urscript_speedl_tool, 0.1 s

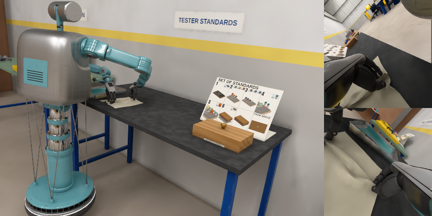R -178 533 1879, 0 100 0, -66 0 75, 1, tips 16 40 123, 21 54 125, 4 56 124. L -329 532 1751, 1 100 -1, -66 1 75, 15, tips 15 -30 125, 21 -63 126, 4 -57 126. Base. Camera 548, 2 30 95, 100 -8 0

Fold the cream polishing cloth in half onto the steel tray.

speedl(in_tool([0.000, 0.000, 0.000, 0.00, 0.00, 0.00]), a=5) # right
rq_move(255) # right
set_thumb([0.000, 0.000, 0.000]) # right
set_index([0.000, 0.000, 0.000]) # right
set_middle([0.000, 0.000, 0.000]) # right
speedl(in_tool([0.000, 0.000, 0.000, 0.00, 0.00, 0.00]), a=5) # left
rq_move(255) # left
set_thumb([0.000, -0.012, -0.003]) # left
set_index([0.000, 0.000, 0.000]) # left
set_middle([0.000, 0.020, 0.000]) # left
set_base([0.000, 0.000, 0.00])
